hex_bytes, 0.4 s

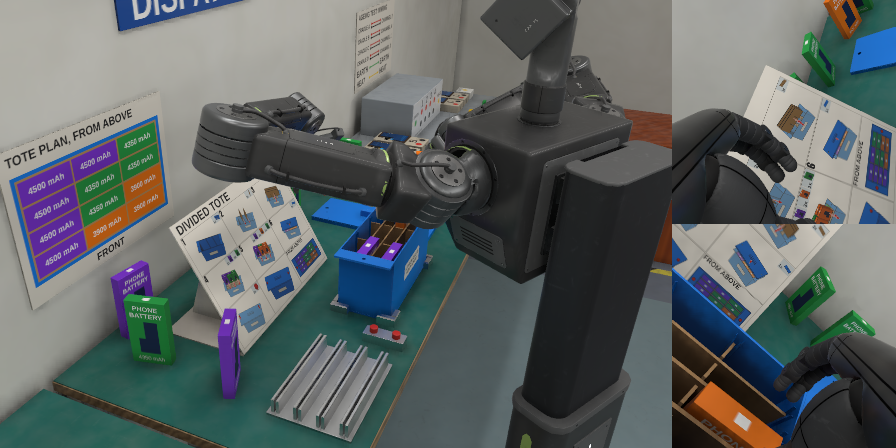R 186 647 1358, -1 100 0, -92 -1 40, 46, tips 12 10 105, 19 69 105, 5 69 105, -8 34 54, -17 33 49. L -83 536 1194, 0 100 1, 37 0 -93, 36, tips 12 -15 105, 20 -63 105, 6 -64 106, -8 -33 55, -18 -33 50. Base. Camera 839, 1 47 88, 100 -2 0

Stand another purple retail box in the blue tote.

3B07258007F98007A86B780080080080080080080080080080A80480C7FC7FE8128038027FE8008008008DA800800800800800800800800800800800800800800800800800800
